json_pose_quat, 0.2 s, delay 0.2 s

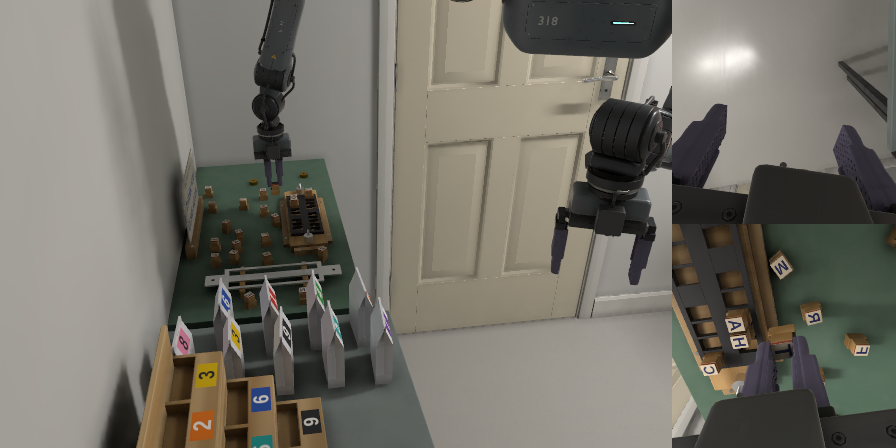R 32 -702 104, 0 0 -100, 46 -89 0, 17. L 565 29 291, 0 0 -100, 0 -100 0, 94. Base. Camera 1365 -96 773, -83 -27 -48, -30 95 -2
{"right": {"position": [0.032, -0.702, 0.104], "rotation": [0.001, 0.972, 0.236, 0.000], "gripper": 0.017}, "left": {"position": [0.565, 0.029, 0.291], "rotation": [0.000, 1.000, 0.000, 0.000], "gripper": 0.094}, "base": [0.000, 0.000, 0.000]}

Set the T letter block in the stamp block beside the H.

{"right": {"position": [-0.014, -0.671, 0.099], "rotation": [0.002, 0.976, 0.216, 0.000], "gripper": 0.009}}
